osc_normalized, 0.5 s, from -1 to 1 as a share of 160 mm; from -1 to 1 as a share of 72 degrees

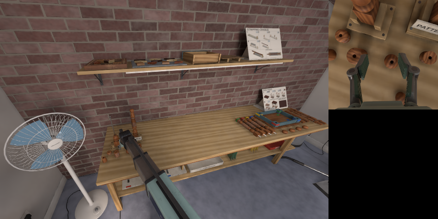R 838 280 86, 47 17 -87, 33 -94 -1, 61. Base. Camera 42 147 872, 83 -22 -51, -26 -97 0

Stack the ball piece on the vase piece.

[0.020, -0.082, -0.313, -0.006, -0.004, -0.010, -0.26, 0.000, 0.000, 0.000]
